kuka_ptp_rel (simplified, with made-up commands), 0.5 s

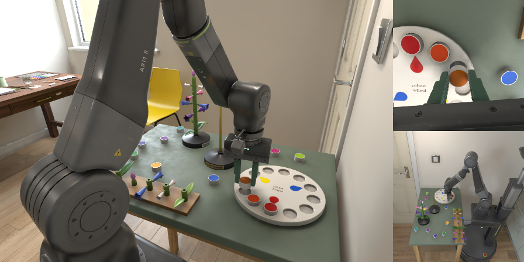R joints 11 35 107 0 38 -21, 429 -137 856, 0 0 -100, -17 99 0, 31. Torso joints 435. Base. Camera -90 -311 1258, 77 48 -43, 51 -86 -3

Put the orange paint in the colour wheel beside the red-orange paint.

PTP_REL {A1 0.13, A2 2.76, A3 0.52, A4 0.11, A5 -3.47, A6 -0.22}
GRIP(28.2)
